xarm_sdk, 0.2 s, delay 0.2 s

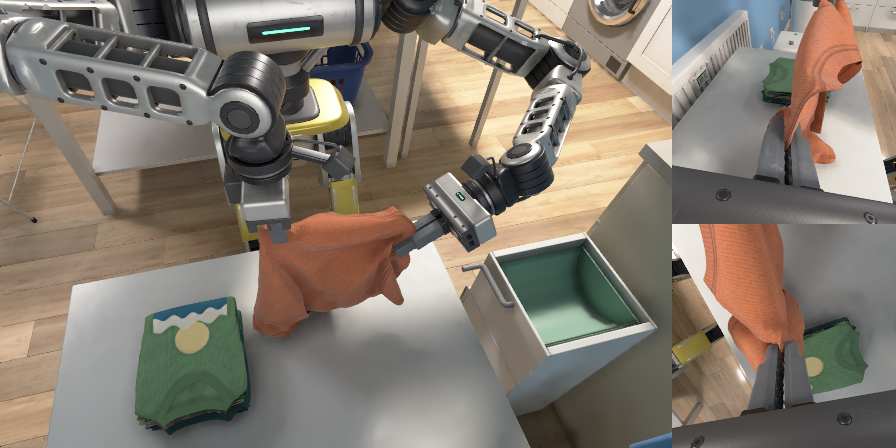R 407 -69 1000, 0 4 -100, 99 -14 -1, 4. L 426 102 937, 16 -91 -39, -98 -9 -18, 3. Base. Camera 748 -79 1439, -60 15 -79, 24 97 1
right.set_servo_cartesian([407.1, -69.1, 999.9, -179.5, -2.0, 81.8])
right.set_gripper_position(30)
left.set_servo_cartesian([425.8, 101.9, 937.2, -154.8, -64.4, -107.8])
left.set_gripper_position(21)
base.move(0.0, 0.0, 0.0)

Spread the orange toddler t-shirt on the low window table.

right.set_servo_cartesian([406.9, -71.1, 992.3, -179.8, -3.7, 84.1])
right.set_gripper_position(41)
left.set_servo_cartesian([424.9, 108.7, 977.1, -160.3, -49.0, -108.0])
left.set_gripper_position(30)
base.move(-0.2, 0.0, 0.0)
